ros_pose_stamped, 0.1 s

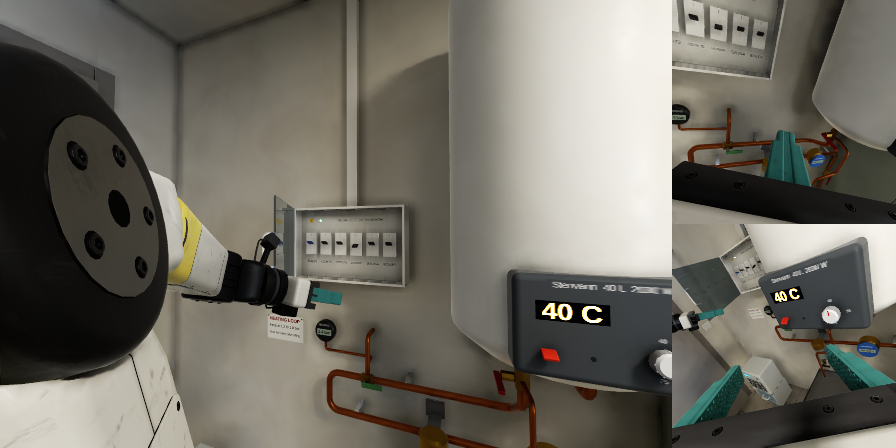R 293 -233 1334, 69 64 -32, 62 -76 -19, 110. L 498 269 1336, 88 -39 -28, -40 -91 1, 0. Camera -56 34 1477, 92 39 2, 39 -92 0
right_pose: {position: {x: 0.2928, y: -0.2325, z: 1.3343}, orientation: {x: -0.783, y: -0.220, z: -0.517, w: 0.265}}
right_gripper: {position: 0.1100}
left_pose: {position: {x: 0.4981, y: 0.2687, z: 1.3359}, orientation: {x: 0.784, y: -0.163, z: 0.586, w: 0.127}}
left_gripper: {position: 0.0000}

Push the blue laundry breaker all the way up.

right_pose: {position: {x: 0.2927, y: -0.2327, z: 1.3343}, orientation: {x: -0.783, y: -0.220, z: -0.518, w: 0.266}}
left_pose: {position: {x: 0.5479, y: 0.2485, z: 1.3425}, orientation: {x: 0.766, y: -0.139, z: 0.620, w: 0.102}}
left_gripper: {position: 0.0002}
